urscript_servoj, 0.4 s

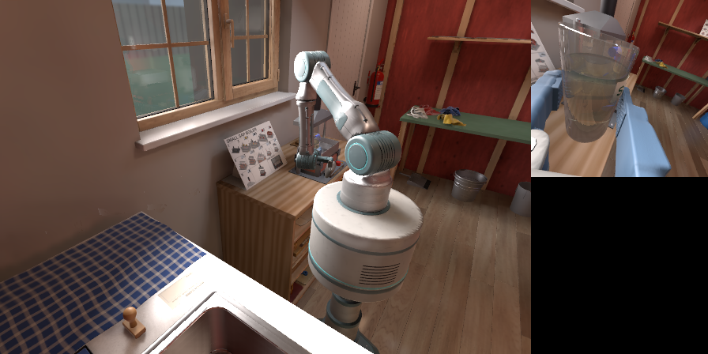R joints -22 54 135 -132 85 6, 560 17 251, 87 -45 -19, -45 -89 0, 77. Torso joints 342. Base. Camera -743 401 822, 87 -8 -48, -8 -100 1
servoj([-0.3875, 0.9384, 2.3524, -2.2997, 1.4804, 0.1111])
rq_move(36)
set_torso([0.342])
set_base([0.000, 0.000, 0.0000])

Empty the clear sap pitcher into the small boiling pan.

servoj([-0.0898, 0.9560, 2.2178, -2.4365, 1.4058, 0.0239])
rq_move(63)
set_base([0.000, 0.000, 0.0001])
